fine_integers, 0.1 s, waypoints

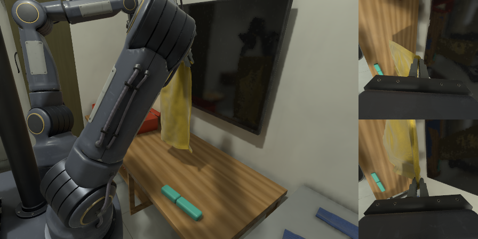R 494 -11 500, 57 4 -82, 82 -1 57, 7. L 496 200 500, 57 -6 -82, 82 -1 57, 4. Base. Camera 14 -563 581, 58 71 -39, 79 -61 6
49354,-1072,49985,18840,18912,6400,667,49626,19957,49988,18862,18246,5266,396,0,0,0

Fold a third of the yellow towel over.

46756,-568,49339,18833,18923,6350,686,47039,20634,49543,18860,18252,5284,625,-23,11,5
